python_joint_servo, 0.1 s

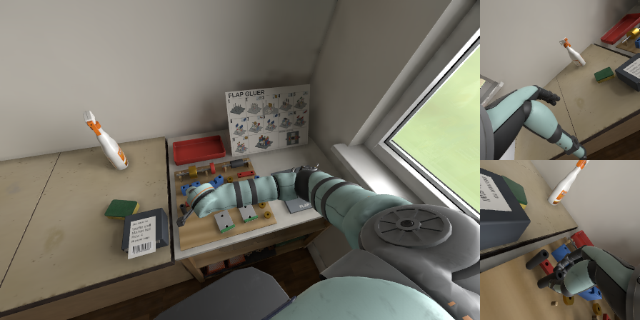R joints 45 32 -67 103 39 -90 102, 452 -58 771, 0 0 -100, 100 8 0, 10, tips 13 29 104, 18 54 105, 3 50 105. L joints 37 136 -52 141 81 -25 59, 338 396 1030, -1 0 -100, -100 0 1, 81, tips 13 10 103, 18 -89 104, 3 -90 105. Torso joints 262. Base. Head -27 44. Camera 119 -36 1385, 56 -33 -76, -46 -89 5
right.servo_j([0.794, 0.557, -1.173, 1.795, 0.672, -1.570, 1.784])
right.gripper.move(0.010)
right.move_thumb(0.013, 0.029, 0.104)
right.move_index(0.018, 0.054, 0.105)
right.move_middle(0.003, 0.050, 0.105)
left.servo_j([0.639, 2.375, -0.905, 2.454, 1.422, -0.440, 1.027])
left.gripper.move(0.081)
left.move_thumb(0.013, 0.010, 0.103)
left.move_index(0.018, -0.089, 0.104)
left.move_middle(0.003, -0.090, 0.105)
torso.move(0.262)
base.move(0.000, 0.000, 0.000)
head.move(-0.477, 0.771)

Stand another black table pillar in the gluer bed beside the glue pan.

right.servo_j([0.814, 0.576, -1.158, 1.844, 0.724, -1.623, 1.800])
right.gripper.move(0.000)
right.move_thumb(0.013, 0.036, 0.102)
right.move_index(0.018, 0.049, 0.104)
right.move_middle(0.003, 0.047, 0.104)
left.servo_j([0.639, 2.376, -0.905, 2.454, 1.423, -0.439, 1.026])
